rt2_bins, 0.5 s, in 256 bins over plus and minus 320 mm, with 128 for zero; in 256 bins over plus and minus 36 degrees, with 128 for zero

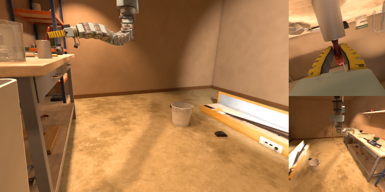R 894 -378 1011, 53 -83 -19, 84 54 -1, 18. Base. Camera 1865 191 929, -96 0 -27, -1 100 2

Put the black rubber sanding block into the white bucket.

0 128 128 128 128 128 128 115 128 128 128
